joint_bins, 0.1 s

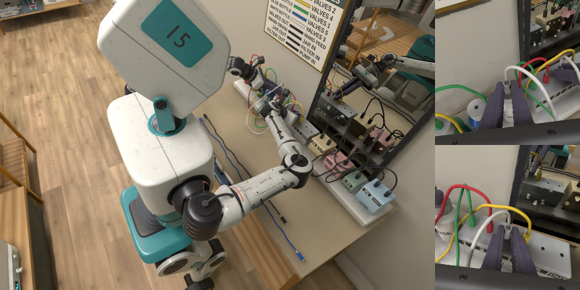R joints 80 0 -96 70 28 -59 78, 678 94 122, 80 17 -57, 21 -98 0, 13. L joints 79 56 -87 95 58 -33 31, 678 232 163, 76 -31 -57, -38 -92 0, 13. Torso joints 330. Base. Camera -33 -473 942, 29 55 -78, 88 -48 -1

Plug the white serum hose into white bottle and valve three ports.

128 128 128 128 128 128 128 57 128 128 128 128 128 128 128 57 128 128 128 128
